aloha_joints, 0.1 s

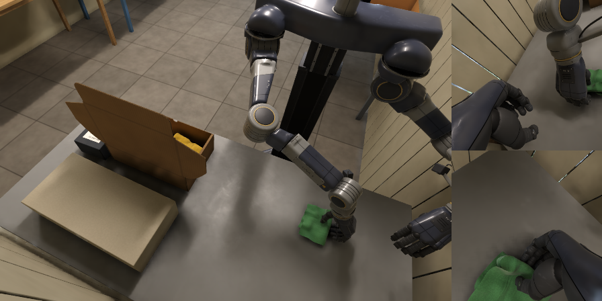R joints -24 77 -95 45 91 -61 -23, 426 212 804, 0 -33 -94, 0 94 -33, 26, tips 15 26 124, 21 67 125, 4 67 125, -12 67 121, -28 70 109. L joints 82 64 -65 95 88 -81 -36, 462 359 963, 7 -6 -100, -76 65 -9, 24, tips 15 -27 124, 21 -66 126, 4 -67 125, -13 -67 121, -27 -69 110. Torso joints 549. Base. Camera 858 -24 1642, -55 -21 -81, -40 92 4
[1.428, 1.108, -1.131, 1.649, 1.545, -1.409, -0.631, 0.25, 0.015, -0.027, 0.124, 0.021, -0.066, 0.126, 0.004, -0.067, 0.125, -0.013, -0.067, 0.121, -0.027, -0.069, 0.110, -0.412, 1.340, -1.658, 0.781, 1.593, -1.056, -0.405, 0.27, 0.015, 0.026, 0.124, 0.021, 0.067, 0.125, 0.004, 0.067, 0.125, -0.012, 0.067, 0.121, -0.028, 0.070, 0.109, 0.549, 0.000, 0.000, 0.000]

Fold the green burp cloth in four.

[1.428, 1.108, -1.131, 1.649, 1.544, -1.409, -0.631, 0.25, 0.015, -0.027, 0.124, 0.021, -0.067, 0.126, 0.004, -0.067, 0.126, -0.013, -0.067, 0.121, -0.027, -0.069, 0.110, -0.393, 1.322, -1.636, 0.800, 1.588, -1.001, -0.417, 0.28, 0.015, 0.026, 0.124, 0.021, 0.068, 0.126, 0.004, 0.067, 0.125, -0.012, 0.067, 0.121, -0.028, 0.070, 0.109, 0.549, 0.000, 0.000, 0.000]
